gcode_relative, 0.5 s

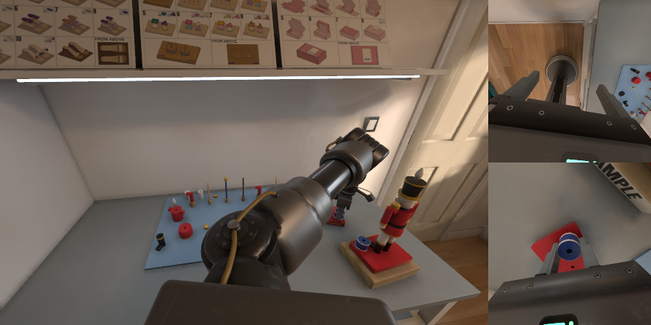R -306 -746 52, 0 0 -100, 40 92 0, 36. L 456 -24 504, 0 0 -100, 0 -100 0, 110. Base. Head -85 28. Camera 58 -91 635, 8 -88 -47, -100 -9 0

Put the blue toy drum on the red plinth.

T1 G91 G1 X-2.0 Y0.6 Z-9.8 A0.2 B-0.2 C-0.1 S48.4
